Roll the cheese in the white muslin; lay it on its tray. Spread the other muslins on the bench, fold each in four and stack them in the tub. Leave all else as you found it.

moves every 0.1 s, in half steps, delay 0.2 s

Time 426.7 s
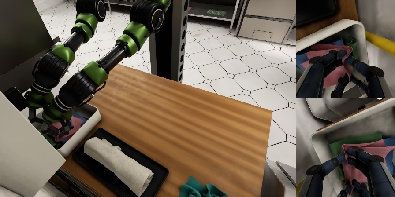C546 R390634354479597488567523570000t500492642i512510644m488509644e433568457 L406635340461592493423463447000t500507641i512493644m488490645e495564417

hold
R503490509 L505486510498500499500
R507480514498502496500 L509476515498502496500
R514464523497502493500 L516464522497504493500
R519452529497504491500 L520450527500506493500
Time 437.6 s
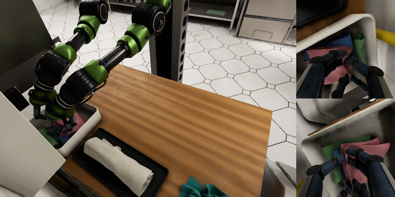C546 R392635359483598492571518568000t500492642i512510644m488508644e434572460 L409635344466594498419469450000t500506642i512493644m488490646e497567419

R498500499499500502500 L502498501499500502500
R495500497 L498500499499498502500
R494502494500498504500 L499500497501498503500
R494502494 L498500496500498504500
R494504494500498504500 L499500494500498504500
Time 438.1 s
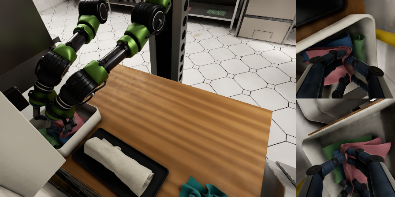C546 R392636358482598492570519568000t500492642i512510644m488508644e433571459 L408636344465594497419469450000t500506642i512493644m488490646e496567419

R496502495 L498500496500496504500
R495500497 L499498497
R498498499499500502500
hold
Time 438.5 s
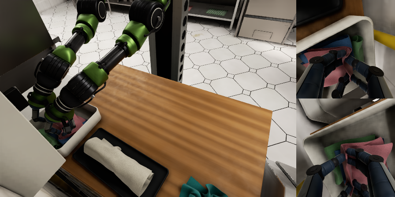C546 R391636357480598491569520569000t500492642i512510644m488508644e433568457 L407637342463593497421467449000t500506642i512493644m488490646e495563417

R500498504
hold
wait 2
Lt500483491i500514494m500517492
Rt500517491i500485493 Lt500486493i500511495m500514493
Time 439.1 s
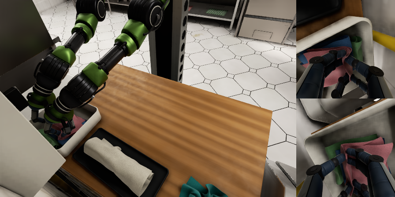C546 R390637356480598491569521569000t500492642i512510644m488509644e433567457 L407637342463593497421467448000t500507642i512493645m488490646e494561416

Rt500515493i500487494m500488495 Lt500487494i500510496m500513494
Rt500512495i500489496m500491497 Lt500492497i500507497m500510496
R501496503t500510496i500491497m500492498 Lt500501501i500499500m500502499
Rt500506498i500494498m500495499 L504494505t500508503i500493502m500497501
Rt500497501i500502500m500503501 Lt500510503i500491502m500494500
R501494503t500491503i500507501m500508502 L504492505t500510502i500491502m500494500
R499492502t500489503i500508501m500509502 L504492505i500494501m500495500
R500490500t500489502i500508501m500509501 L504490505t500504500i500496500m500496500
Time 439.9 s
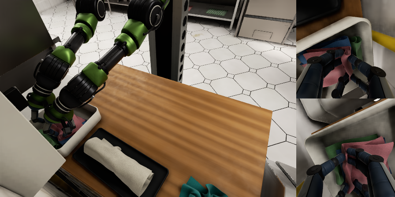C546 R390637356480598491569521569003t500490643i512511645m488510645e433567456 L407637341463593497421467448012t500515645i512486646m488486646e494561416

R500490500499500502500t500494501 L504488505t500503500i500496500m500496500
R500486500t500496500i500504500m500505500 L504484505499500502500i500496500m500496500
R500486500496498502500 L504484505t500502500
R499486502 L504484505m500499500
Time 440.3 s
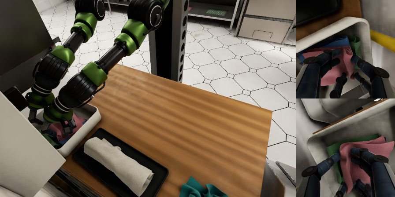C546 R390636355480597491569521569024t500479646i512519646m488520646e433566456 L407636341463593497421467448024t500521646i512480647m488480646e494561416

L503490507497500501500
R500490504 L503490507
R501488506t500499500i500501500 L501486506m500499500
R503482507 L502480504
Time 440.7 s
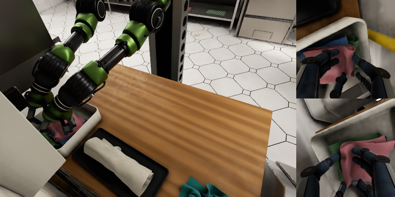C546 R390634355479597489569522569027t500477645i512521646m488522647e433567457 L407634341462593496421466449027t500523646i512478647m488479647e495563417

R504476505 L502474504t500501500i500499500
R504470505 L504470505
R504466505i500501500m500501500 L504466505
R503466507 L504466505
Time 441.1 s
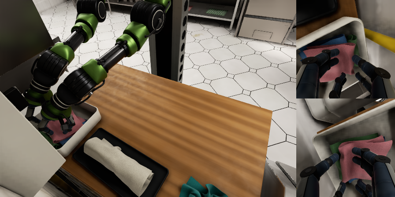C546 R390632355479597489569522569029t500476645i512522646m488522647e433569458 L407632341462593495421465449028t500523646i512478647m488478647e496565418

R503468507499500497500 L504468505
R503474507 L502472504
R502480504 L502478504
hold
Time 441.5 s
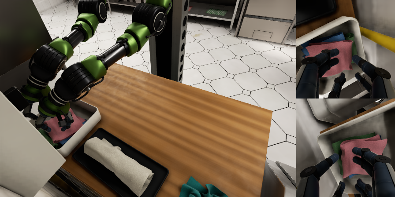C546 R390627356480597489569522569030t500476645i512523646m488523647e433570459 L407627341462593495421465449029t500524646i512477647m488478647e497568419

R501492503
hold
L502496504
hold
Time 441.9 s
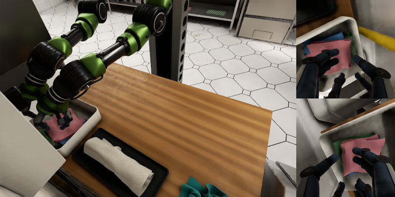C546 R390625356480597489569522569030t500476645i512523646m488523647e433570459 L407625341462593495421465449029t500524646i512477647m488478647e497568419

hold
hold
hold
R502496504 L504496505
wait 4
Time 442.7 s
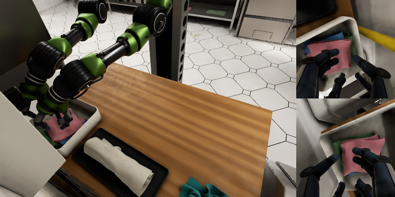C546 R390625356480597489569522569030t500476645i512523646m488523647e433571459 L407625341462593495421465449029t500524646i512477647m488478647e497569420

R509492508t500499500 L511492509499500497500t500501500m500499500
R521486516498498499500i500501500m500501500 L521486516498498496500t500502500i500498500m500498500
R539478525496498495500t500499500 L539476525497498493500
R555472533494496494500t500498500i500502500m500502500 L557470534497496491500t500502500i500498500m500498500
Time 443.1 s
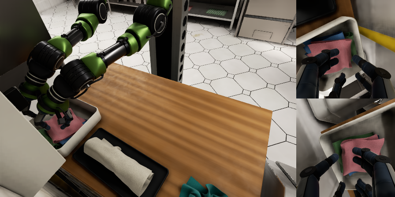C546 R391625356480597489569522569030t500476645i512523646m488523647e433571459 L408625342463593495421466449030t500524646i512477647m488477647e498569420

R567468536494496491500 L573466535495494490500
R577470535494494491500t500497500i500503500m500503500 L583470534495492490500t500502500i500498500m500497500
R583476530494494491500 L590478529497490491500m500498500
R586486522494492494500t500497500i500503500m500503500 L595486523497490491500t500503500i500497500m500497500
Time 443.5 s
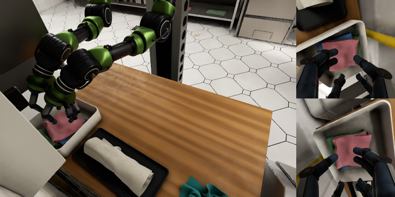C546 R399621361484598486568522570034t500474645i512525646m488525647e436578465 L416620346467594492421468448034t500526646i512475647m488475647e503578426

R587494513493490496500 L598494513498490492500
R586498507493488500500t500497500i500503500m500503500 L599498504496488495500t500503500i500497500m500497500
R584500502492486502500 L600500500495486497500i500497500
R583502496491486503500t500497500i500504500m500504500 L600502495494486498500t500503500i500497500m500497500
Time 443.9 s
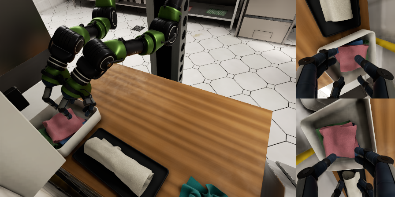C546 R412619364488598482566522572040t500471645i512528646m488528647e441584471 L431618349472595489422470444040t500529646i512472647m488472647e511588432

R582502491491486503500 L599502490496484500500i500497500m500497500
R580504487492486505500t500497500i500503500m500503500 L597504486494484501500t500503500i500497500m500497500
R578506481492486505500 L597506482493484500500
R577506476494486506500t500497500i500503500m500503500 L595506478493484500500t500503500i500497500m500497500
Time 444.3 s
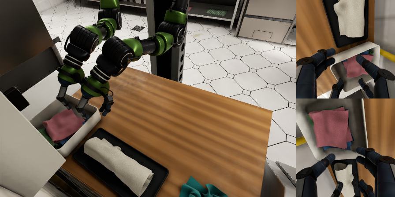C546 R425619363487596476560527576047t500468645i512532646m488532647e446587474 L446619348473595484427469439046t500532646i512469647m488469647e519594437

R572508473493488507500i500502500m500502500 L591508477493484500500
R568508472494490506500t500498500i500502500m500502500 L583508477493484500500t500502500
R555508478494492506500 L568508479494486498500
R541506484495494504500 L553506484496488500500m500499500
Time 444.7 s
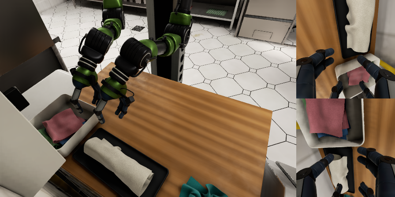C546 R437620359486595472553531579052t500465645i512534646m488534647e451588474 L461620345474594478433466434052t500535646i512466647m488466647e526597441

R525504490 L530502491
R512500496
L504500500
hold
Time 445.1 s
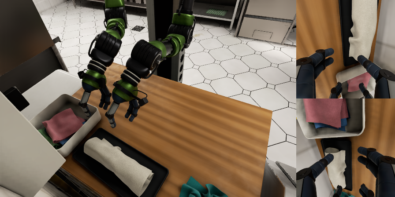C546 R444621356485594469550534580053t500464645i512535646m488534647e454586473 L469621342476594475437465431053t500536646i512466647m488465647e530599443

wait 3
L498498503
hold
hold
L499498502 B500502500
B500508500
B500517500
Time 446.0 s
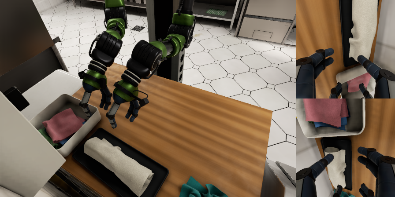C546 R444621356485594469550534580053t500464645i512535646m488534647e454586473 L469621342476594474437465431053t500536646i512466647m488465647e530599444

B500526500
B500535500
B500543500
B500550500
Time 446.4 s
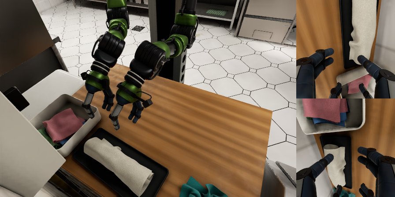C546 R448621353485594469550534579053t500464645i512535646m488534647e460586470 L474621339476594474437465431053t500536646i512466647m488465647e535599440

B500555500
B500560500
B500563500
B500566500
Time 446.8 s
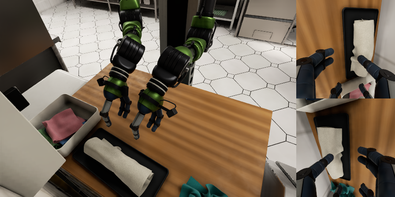C546 R466621343485594469550534580053t500464645i512535646m488534647e477586460 L492621329476594474437465431053t500536646i512466647m488465647e552599431

B500567500
B500567500
B500565500
L498498503 B500562500
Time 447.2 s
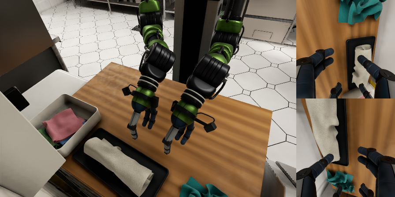C546 R490621330485594469550534580053t500464645i512535646m488534647e500586447 L515621316476594474437465431053t500536646i512466647m488465647e576599418

B500558500
B500553500
B500546500
B500539500
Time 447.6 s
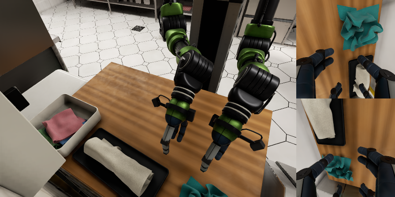C546 R512621317485594469550534580053t500464645i512535646m488534647e523586435 L538622303476594475437465431053t500536646i512466647m488465647e598599405

B500531500
B500522500
B500512500
hold
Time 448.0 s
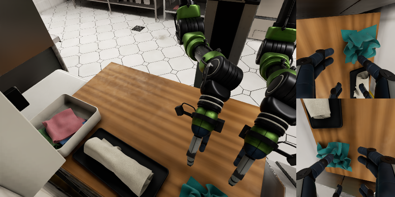C546 R527621309485594469550534580053t500464645i512535646m488534647e537586426 L553622295476594475437465431053t500536646i512466647m488465647e613599397

hold
hold
hold
hold
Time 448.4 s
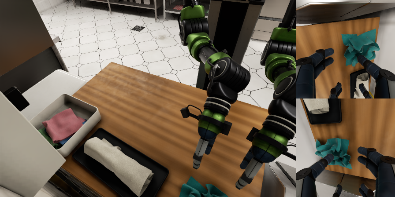C546 R529621308485594469550534580053t500464645i512535646m488534647e540586425 L555621294476594474437465431053t500536646i512466647m488465647e615599395

R502502494499500502500 L502502494499498502500
R499506487496500502500 L499506487498496503500
R493514477494502506500 L495514478494494506500
R490522467491502506500 L493522470493492507500
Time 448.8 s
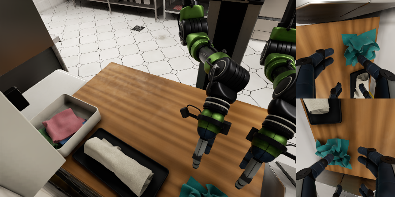C546 R529621308485594469550534580053t500464645i512535646m488535647e540586425 L555622293476594474437465431053t500536646i512466647m488465647e615599395

R489532462490502508500 L493532462492490509500
R487540458488502507500 L491538459491490511500
R485544460488500507500 L488544459489492510500
R485550464490500505500 L485548464490496508500
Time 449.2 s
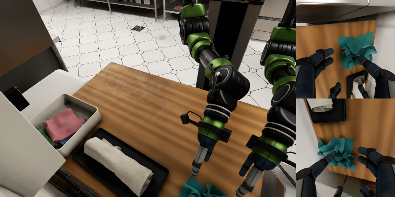C546 R528625303482592466550538578053t500464645i512535646m488535647e541584422 L554625289474592471441461429053t500536646i512466647m488465647e615599394

R485550471491500506500 L485550471491498506500
R485550479 L485550479
R488542485495500504500 L490544486493498503500
R492532490 L492534490
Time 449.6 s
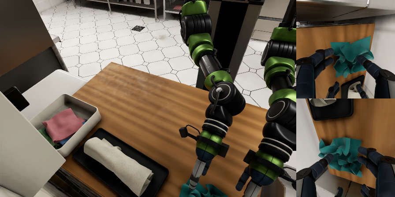C546 R526632296478590461549544575053t500464645i512535646m488535647e541579417 L552632282471589466445455430053t500536646i512466647m488465647e615598392

R495524497497500501500 L494524494
R497516498 L495516497
R496514500 L497512498
R496512500 L497512498
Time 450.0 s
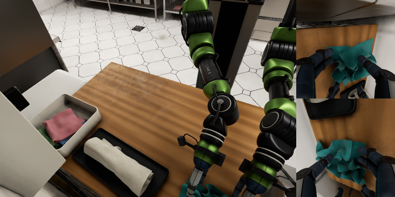C546 R525639293477588460548547574053t500464645i512535646m488535647e540575413 L551639280470588463446452430053t500536646i512466647m488465647e614597391

R496512500 L497512498
R497510501 L497512498
R498508503 L497508501
R498502503
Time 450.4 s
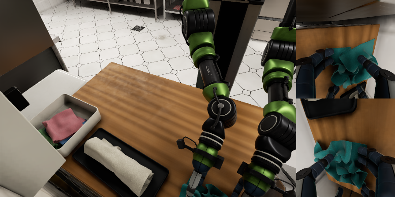C546 R524641292477588459548547574053t500464645i512535646m488535647e540572411 L550641279470588463446452431053t500536646i512466647m488465647e613596390

hold
Li500498500
Ri500502501m500502500 L499502502i500498499
Li500497499m500499500
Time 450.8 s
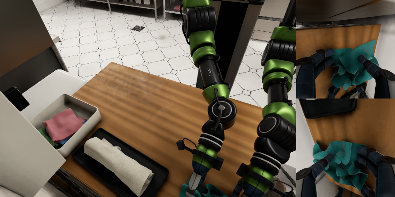C546 R524642292477588459548547574053t500464645i512534646m488534647e540570409 L550642279470588463446452431052t500536646i512467647m488466647e613596390

hold
Lm500498500
R500502507 L500502504i500497501
R504502517i500503501 L506502513m500497501
R509504530500498500500 L513502525
R514504552502496501500m500502501 L523502546501502498500
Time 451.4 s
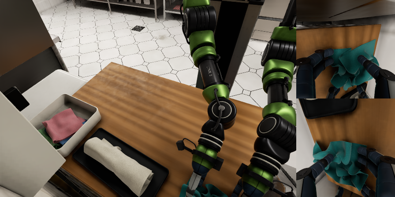C546 R524642292477588459548547574053t500464645i512534646m488534646e540570409 L550642279470588463446452431053t500536646i512466646m488466646e613596390

R519502574i500505501m500503501 L533502564i500496501
R520502591503494502500i500506501 L540502575502500497500m500496501
R518502602504494500500m500504501 L544502583502500497500m500495501
R510504606504494500500i500506500m500504500 L542504582i500496501
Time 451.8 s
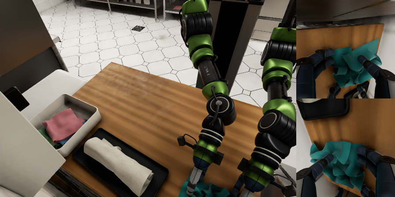C546 R526642297477589460547546575052t500464645i512532647m488533646e541579417 L553642283470588463446453431052t500536646i512466646m488467646e616599395

R500504607504494500500i500506500m500504500 L541504581502498497500i500496501
R492504609m500504500 L539504577m500495500
R486504607504496500500 L538504574504498498500
R485504609503496499500i500505501 L538504574504498498500
